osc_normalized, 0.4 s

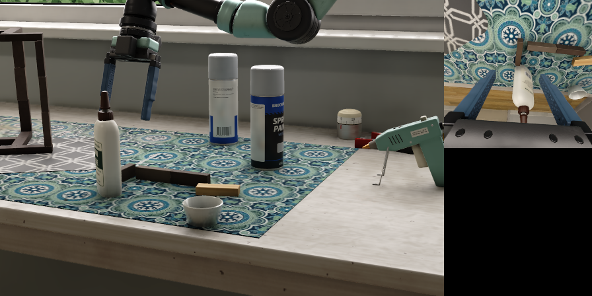R 508 186 126, -3 35 -94, -100 -8 0, 80. Camera -313 1266 389, 48 -84 -24, -87 -49 -1

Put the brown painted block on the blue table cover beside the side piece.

done
